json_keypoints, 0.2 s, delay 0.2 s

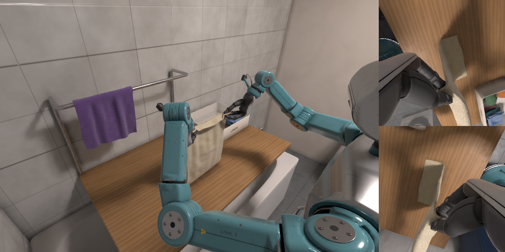R 574 -111 357, 43 86 -29, -13 -26 -96, 0, tips 14 36 125, 22 49 125, 5 48 126. L 574 111 358, 42 -86 -29, 13 -26 96, 0, tips 14 -38 125, 21 -50 126, 4 -49 126. Base. Camera 109 539 762, 64 -57 -51, -67 -74 -1
{"right": {"points": [522.4, -213.9, 391.4, 574.9, -108.6, 366.1, 572.3, -113.8, 347.0], "thumb": [14.2, 36.4, 124.9], "index": [22.3, 48.6, 125.1], "middle": [4.8, 48.3, 126.1]}, "left": {"points": [523.4, 213.9, 393.1, 575.2, 108.2, 367.6, 572.7, 113.5, 348.5], "thumb": [13.6, -37.7, 125.2], "index": [20.8, -50.4, 125.6], "middle": [4.0, -49.2, 126.4]}, "base": [0.0, 0.0, 0.000]}

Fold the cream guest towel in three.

{"right": {"points": [498.2, -213.8, 373.5, 548.3, -108.6, 343.1, 545.4, -114.6, 324.2], "thumb": [16.0, 50.3, 120.5], "index": [20.4, 39.1, 120.6], "middle": [4.9, 42.7, 123.2]}, "left": {"points": [499.1, 213.3, 374.3, 548.8, 107.8, 344.0, 546.0, 113.8, 325.1], "thumb": [16.5, -52.7, 120.4], "index": [19.8, -40.3, 122.0], "middle": [4.6, -43.2, 123.2]}, "base": [0.2, 0.0, 0.000]}
